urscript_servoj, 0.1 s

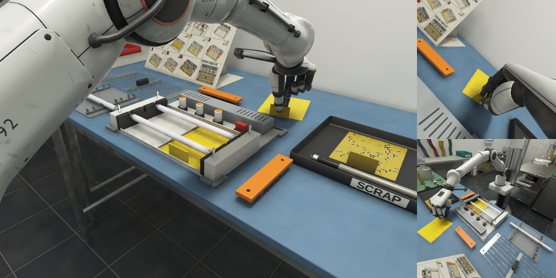R joints -3 52 58 17 28 -38, 931 106 41, 19 6 -98, 94 27 20, 0, tips 21 56 176, 33 75 177, 9 75 177, -14 57 89, -30 56 81. Torso joints 416. Base. Camera 182 -231 380, 67 55 -50, 64 -77 1
servoj([-0.0497, 0.9009, 1.0189, 0.3051, 0.4871, -0.6694])
rq_move(255)
set_thumb([0.021, 0.056, 0.176])
set_index([0.033, 0.075, 0.177])
set_middle([0.009, 0.075, 0.177])
set_ring([-0.014, 0.057, 0.089])
set_little([-0.030, 0.056, 0.081])
set_torso([0.416])
set_base([0.000, 0.000, 0.0000])

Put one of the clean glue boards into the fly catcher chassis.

servoj([-0.0497, 0.9003, 1.0193, 0.3061, 0.4865, -0.6702])
set_thumb([0.024, 0.078, 0.168])
set_index([0.031, 0.064, 0.173])
set_middle([0.008, 0.064, 0.172])
set_ring([-0.014, 0.058, 0.085])
set_little([-0.029, 0.057, 0.078])
